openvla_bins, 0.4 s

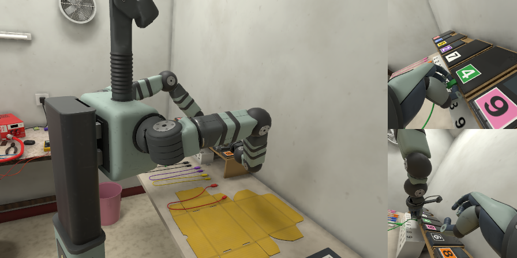R 135 44 1200, -42 18 89, 25 -92 30, 13, tips 14 21 91, 14 58 91, 5 36 62, -8 34 56. L 46 72 1440, 38 77 51, 45 33 -83, 5, tips 14 -29 90, 15 -55 92, 6 -37 54, -8 -34 49. Base. Camera 647, 8 -94 -33

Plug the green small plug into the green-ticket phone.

128 128 128 128 128 128 42 128 128 128 128 128 128 128 128 128 128 128 128 121 130 126 128 128 128 21 128 131 128 128 129 128 128 129 134 128 128 131 128 128 128
